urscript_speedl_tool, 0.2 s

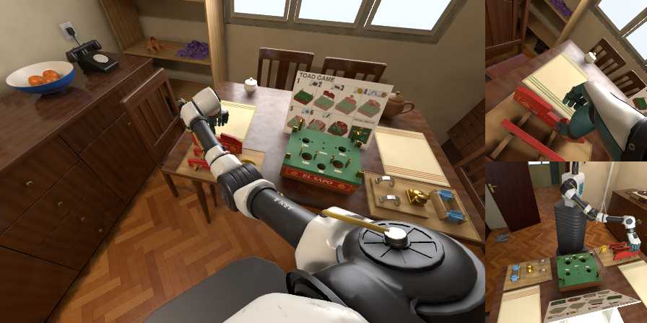R -108 542 641, 0 100 0, 11 0 99, 41, tips 15 18 124, 21 74 125, 4 75 125, -12 76 122, -27 78 109. Base. Head -30 48. Camera 684, 1 77 64, 100 -2 0

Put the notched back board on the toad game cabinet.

speedl(in_tool([-0.001, 0.003, 0.021, 0.00, 0.00, 0.00]), a=5)
rq_move(161)
set_thumb([0.002, 0.026, 0.002])
set_index([0.000, -0.020, 0.000])
set_middle([0.000, -0.020, 0.000])
set_ring([0.000, -0.024, 0.000])
set_little([0.000, -0.022, 0.001])
set_base([0.000, 0.000, 0.00])
set_head([0.00, 0.00])
